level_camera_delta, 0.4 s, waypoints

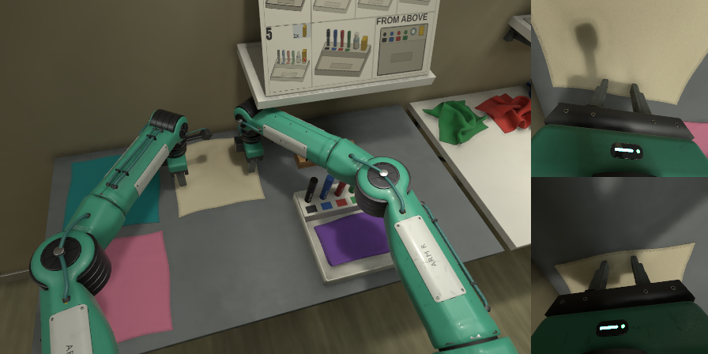R 0 787 594, -1 100 -1, 28 -1 -96, 42. L -200 786 536, 0 100 -1, 27 -1 -96, 42. Base. Camera 1601, 5 82 57, 100 -6 0

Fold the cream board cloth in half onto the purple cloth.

R501505500501500499501 L500505500499499499500 B500500500
